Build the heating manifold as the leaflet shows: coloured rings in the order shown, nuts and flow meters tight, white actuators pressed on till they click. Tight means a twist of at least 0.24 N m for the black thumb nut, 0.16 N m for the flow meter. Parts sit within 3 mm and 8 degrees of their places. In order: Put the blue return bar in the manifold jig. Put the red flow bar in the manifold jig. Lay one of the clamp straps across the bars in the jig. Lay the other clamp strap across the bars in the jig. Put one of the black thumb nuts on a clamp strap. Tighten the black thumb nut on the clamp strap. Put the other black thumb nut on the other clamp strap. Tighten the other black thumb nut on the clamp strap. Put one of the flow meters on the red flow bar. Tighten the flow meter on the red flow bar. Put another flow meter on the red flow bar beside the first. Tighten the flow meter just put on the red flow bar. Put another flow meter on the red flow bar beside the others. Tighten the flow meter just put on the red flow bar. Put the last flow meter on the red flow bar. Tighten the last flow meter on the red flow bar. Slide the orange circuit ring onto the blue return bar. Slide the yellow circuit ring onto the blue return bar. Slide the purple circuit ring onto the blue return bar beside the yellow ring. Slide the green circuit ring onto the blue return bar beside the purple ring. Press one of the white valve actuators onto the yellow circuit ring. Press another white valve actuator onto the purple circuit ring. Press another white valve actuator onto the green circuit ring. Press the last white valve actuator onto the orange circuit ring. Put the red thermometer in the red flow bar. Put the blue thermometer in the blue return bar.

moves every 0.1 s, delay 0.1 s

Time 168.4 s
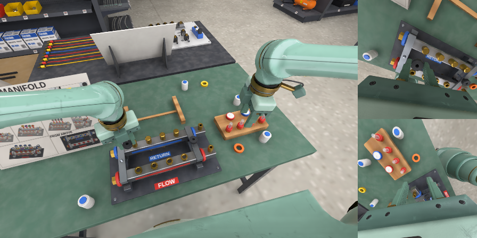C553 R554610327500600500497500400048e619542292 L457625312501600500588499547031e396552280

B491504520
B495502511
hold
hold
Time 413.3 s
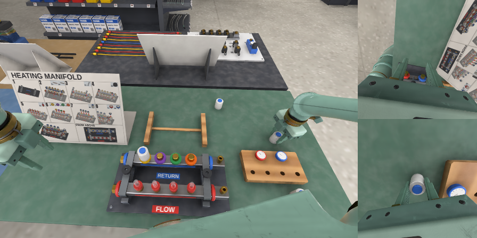C553 R605658336499600500520500402035e624558280 L408609293500600500506500600047e371572233

R500498500500500500490
R500499499500500500490
hold
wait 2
R499489500
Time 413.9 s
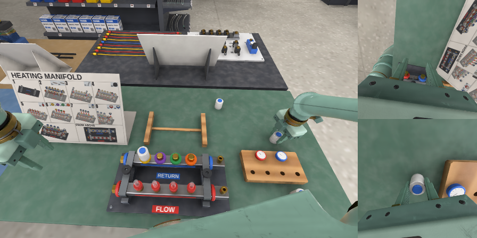C553 R605657336499600500520500402035e624558280 L408609293500600500506500600047e371572233

R495479498
R482473494
R468473491
R457477489
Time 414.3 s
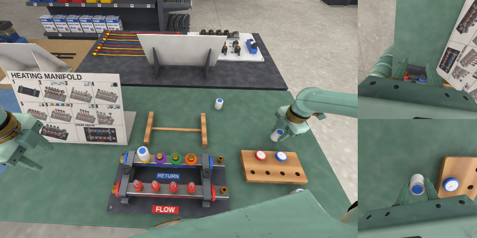C553 R601650335499600501521501402035e626555278 L408609293500600500506500600047e371572233

R450482488
R448486487e494500511
R449486487e491501515
R449486486e488503518
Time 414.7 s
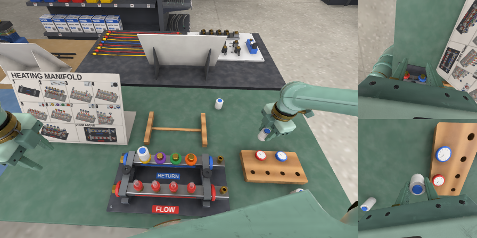C553 R582642330500600501520501402035e625554280 L408609293500600500506500600047e371572233

R449486486
R449486487
R449486487
R450486487
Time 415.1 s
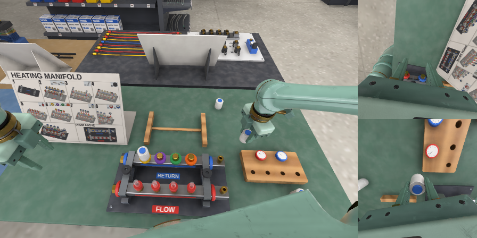C553 R560636325500600501520501402035e619556288 L408608293500600500506500600047e371572233

R450486487
R450486488
R451486488
R450486487
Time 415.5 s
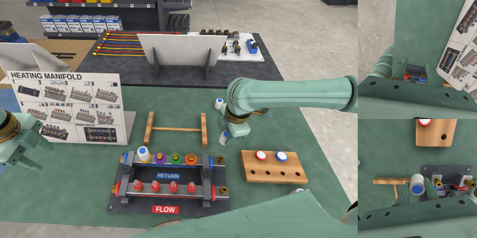C553 R538630319500600501520501402035e607558300 L408608293500600500506500600047e371572233

R450486487
R450486488
R450486488
R450486487
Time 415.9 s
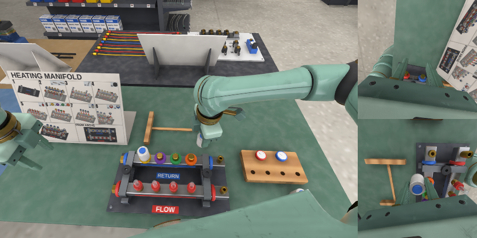C553 R516624314500600500520501402035e589558311 L408608293500600500506500600047e371572233

R450486487
R450488488
R452492488
R466505492
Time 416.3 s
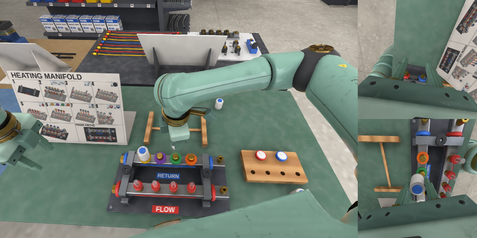C553 R494618309500600500520500402035e567555318 L408608293500600500506500600047e371572233

R481516495
R493515498
R499507500
R500502500
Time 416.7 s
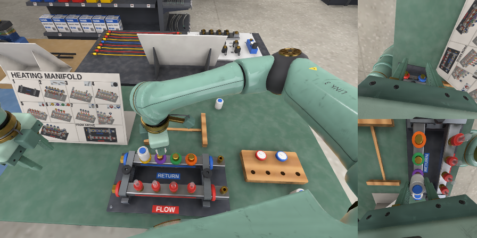C553 R484622306499600500520500402035e556558318 L408608293500600500506500600047e371572233

hold
hold
hold
hold
hold
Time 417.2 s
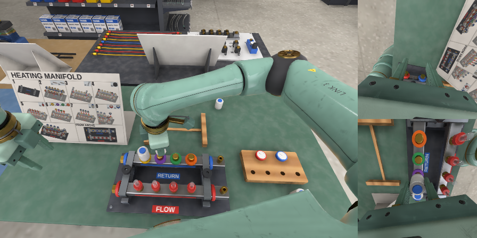C553 R484623306499600500520500402035e556558318 L408608293500600500506500600047e371572233

R497510499
R495520498
R496520498
R499515500
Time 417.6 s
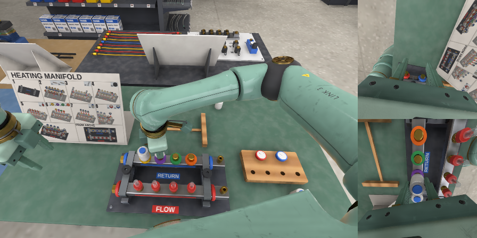C553 R482628306499600500520500402035e555561317 L408608293500600500506500600047e371572233

R500512500
R500511500
R501511500
R501510500
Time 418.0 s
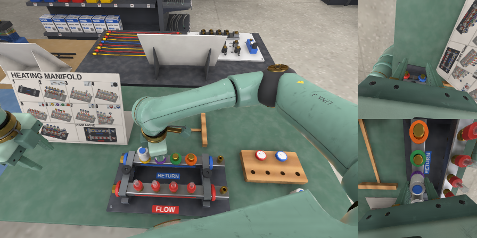C553 R482634306499600500520500402035e554565316 L408608293500600500506500600047e371572233

hold
R501504500
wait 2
R501501500
R501498500
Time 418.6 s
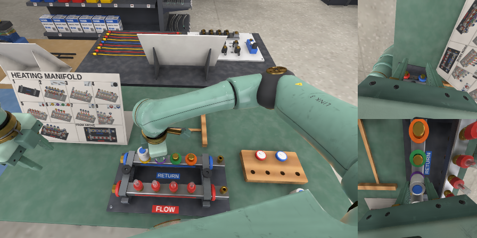C553 R482635306499600500521500402035e554566316 L408608293500600500506500600047e371572233

hold
hold
hold
R501498500500500500514
R501498500500500500512
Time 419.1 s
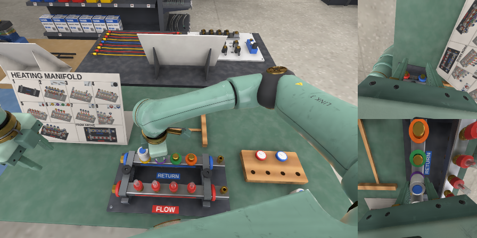C553 R482635306499600500520500402035e555566315 L408608293500600500506500600047e371572233

hold
hold
hold
hold
R500489500
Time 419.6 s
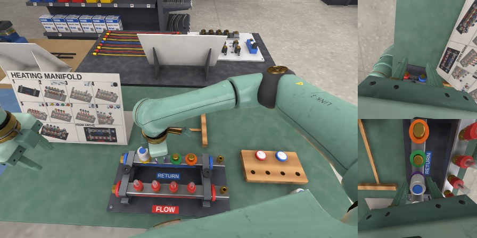C553 R482634306499600500520500402047e555566315 L408608293500600500506500600047e371572233

R502477501500500500510
R507468508500505502500
R515467517500510503500
R525481528500513504500
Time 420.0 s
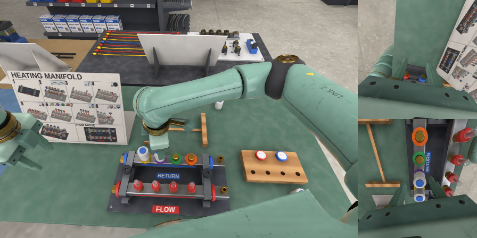C553 R484624308497600500516501401057e557560317 L408608293500600500506500600047e371572233

R532498537499514505500
R535506541499515505500
R536507542500515505500
R536507542501515505500
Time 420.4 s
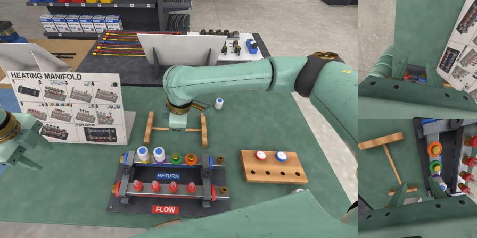C553 R498623324490600501494500400057e573558316 L408608293500600500506500600047e371572233

R536507543501515505500
R536507543501515505500
R535507542502515504500
R536507542502515504500
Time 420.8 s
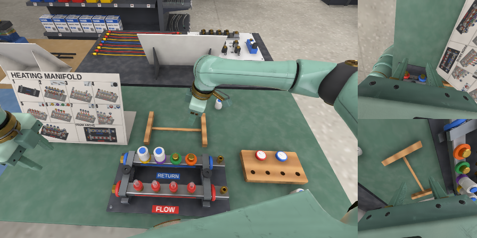C553 R513626343484599505472500404057e587560311 L408608293500600500506500600047e371572233

R536506543503515505500
R536507544503515505500
R536507544503515504500
R536507544503515504500
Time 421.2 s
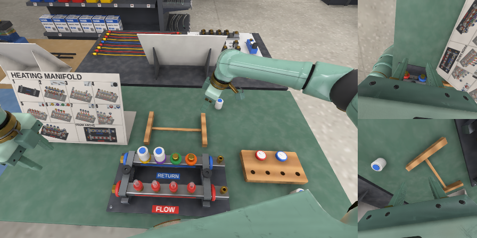C553 R529630361479597512452500412057e594561308 L408608293500600500506500600047e371572233

R536506543503515504500
R536508543504515504500
R533512540504514504500
R522519529504512503500
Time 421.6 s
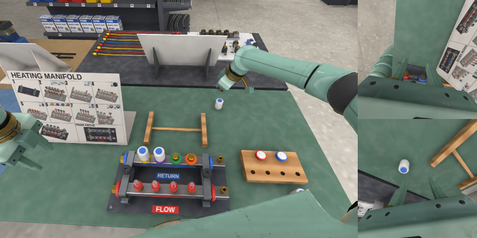C553 R545634379477595520434500425057e594564307 L408608293500600500506500600047e371572233

R512523516503509502500
R504517506502505501500
R500508502
hold
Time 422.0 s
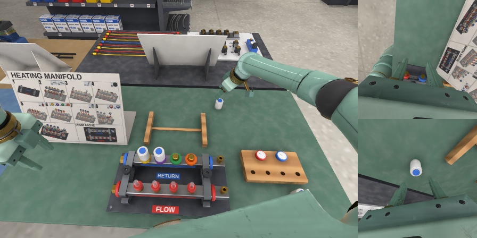C553 R550642386477594525426500433057e590568307 L408608293500600500506500600047e371572233

R499500500
hold
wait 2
R500511500
R500522500
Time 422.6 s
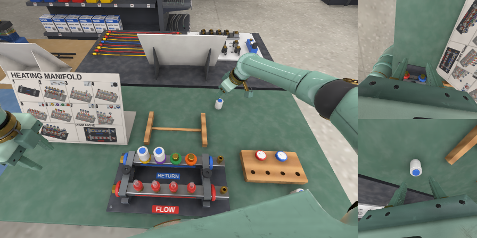C553 R549642386477594526426500433057e589568308 L408608293500600500506500600047e371572233

R500527500
R500526500
R500522500
R500515500
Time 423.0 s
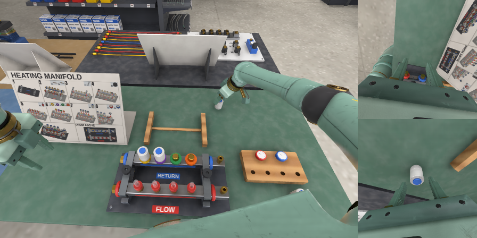C553 R549653386477594525426500433057e584574308 L408608293500600500506500600047e371572233

R500508500
R500504500500500499460
R501501500500500499460
R500499500501500500460
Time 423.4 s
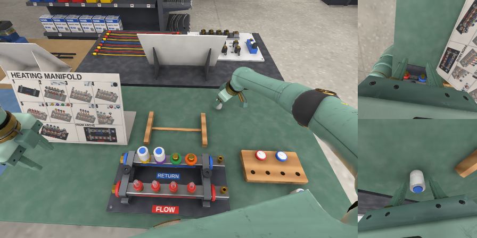C553 R550657386477594525426500433052e580576308 L408608293500600500506500600047e371572233

R500499500501500500490
R500499499500500500490
R500499499500500500490
hold
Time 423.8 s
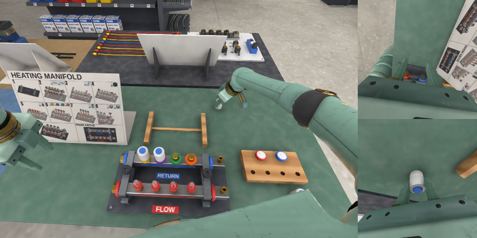C553 R549657386477594525426500433035e580576308 L408608293500600500506500600047e371572233

R500499500
hold
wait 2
R499489499
R496478496
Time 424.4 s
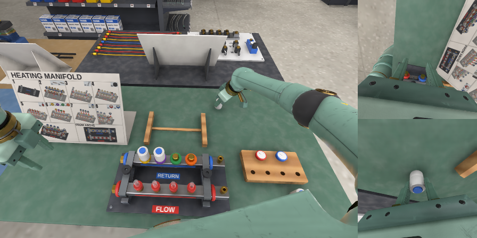C553 R549657386477594526426500433035e581576308 L408608293500600500506500600047e371572233

R485473487
R472474478
R462479472499500500500e513488500
R458485470e504491502
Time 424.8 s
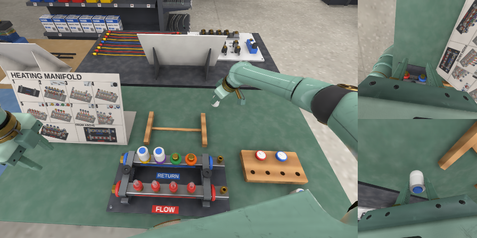C553 R541646380478594527426501433035e589571307 L408608293500600500506500600047e370572233

R456488469
R455488469
R455488468
R458488470
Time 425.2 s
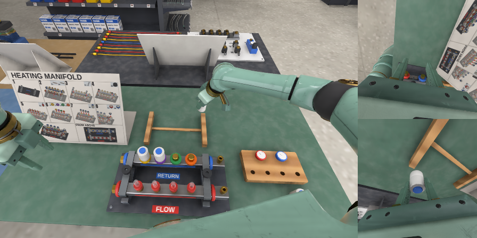C553 R522640367478594526426501433035e589569308 L408609293500600500506500600047e371572233

R464490474
R471492480
R484495489
R495498496
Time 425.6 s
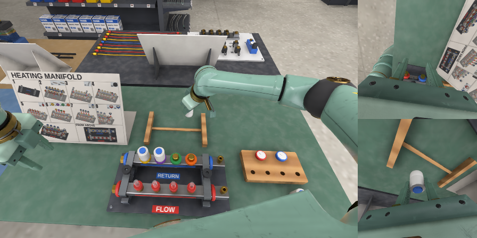C553 R508637358478594526426501433035e584569310 L408609293500600500506500600047e371572233

hold
hold
B497500496
B487503482
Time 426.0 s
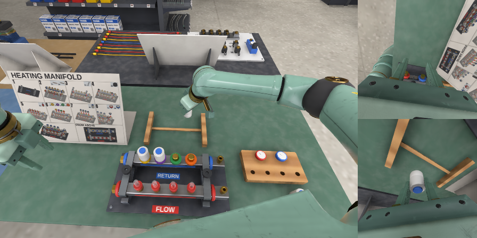C553 R508636357478594526426501433035e584569310 L408609293500600500506500600047e371572233

B474506465
L501498496501500500500 B463509449
B457511440
B457511439
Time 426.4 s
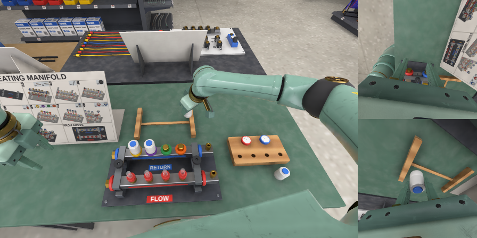C553 R508637357478594526426501433035e581569314 L408609293500600500506500600047e370572232

B462510446
B470507458
B482504476
hold
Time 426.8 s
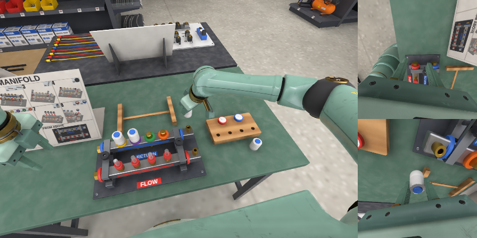C553 R508636358477594526426501433035e583569312 L408608293500600500506500600047e370572233

hold
hold
hold
hold
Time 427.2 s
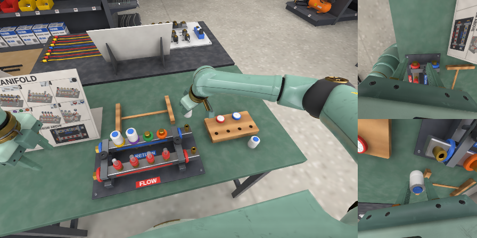C553 R508637357478594526426501433035e584569309 L408609293500600500506500600047e371572232

hold
hold
R489494492500498500500
R477487483500496500500
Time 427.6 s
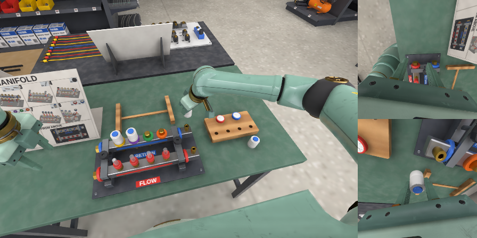C553 R507636357478594526426501433035e584569310 L408609293500600500506500600047e371572233

R468482477500494500500
R465481475500493500500
R464481474500493500500
R463481474500493500500
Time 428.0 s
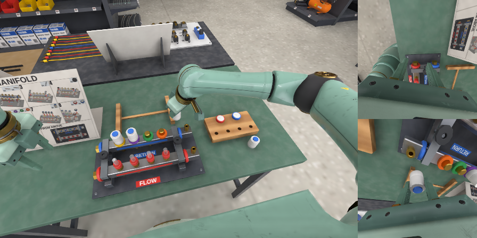C553 R494629348475594524432501426035e578568312 L408609293500600500506500600047e371572233

R463481474499493500500
R463481474499493500500
R463484474500493500500
R465489475500493500500
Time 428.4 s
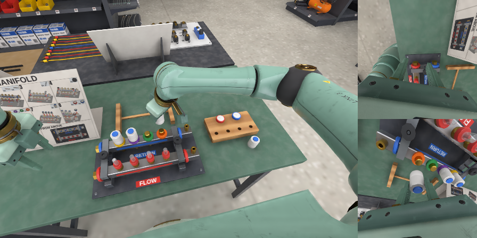C553 R477621336473594521440500420035e567565315 L408609293500600500506500600047e371572233

R476502483500495500500
R488513491500496500500
R496513496
R499506499
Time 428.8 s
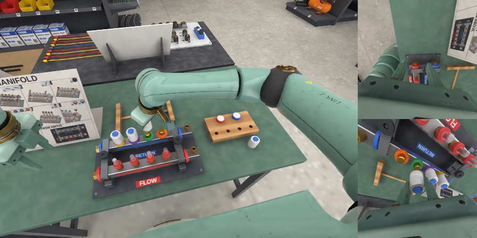C553 R469623330472594518446501416035e557566316 L408609293500600500506500600047e371572233

hold
R500500499
hold
hold
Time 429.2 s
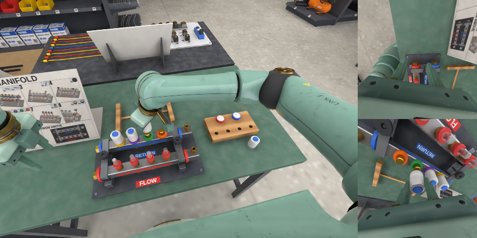C553 R468624330472594519446500416035e557567315 L408609293500600500506500600047e371572233

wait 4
R501499500
hold
hold
hold
R499510498
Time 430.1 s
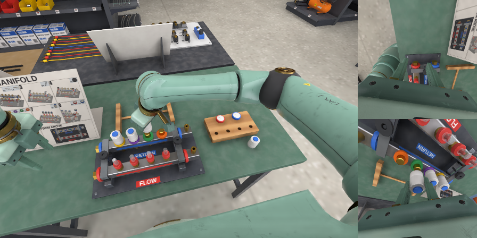C553 R468624330472594518446500416035e557567315 L408609293500600500506500600047e371572233

R497521497
R498521498
R499515499
R501513500
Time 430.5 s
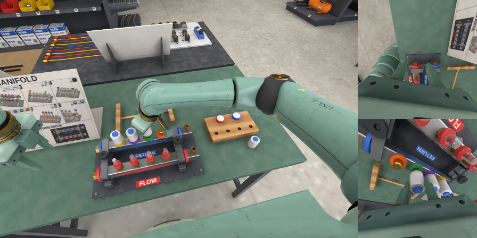C553 R468630329472594518446500416035e556571314 L408609293500600500506500600047e371572233

R501512500
R501508500
hold
hold
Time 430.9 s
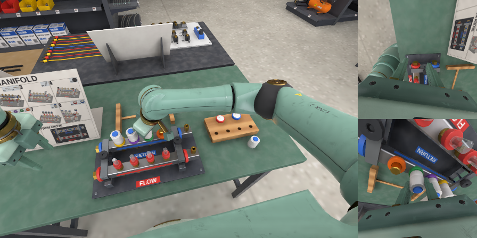C553 R467634330471594519446500416035e556573313 L408609293500600500506500600047e371572233

hold
R501500500
R501498500
R501497500
hold
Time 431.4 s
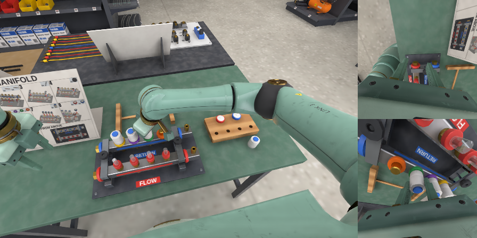C553 R467634329471594518446500416035e556573313 L408609293500600500506500600047e371572233

hold
R501497500500500500514
R501497500500500500513
hold
R501500499500500499500
R500500499
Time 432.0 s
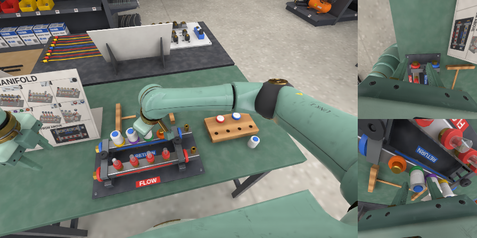C553 R468634330471594519446500416048e556573313 L408609293500600500506500600047e371572233

hold
hold
hold
R500490499
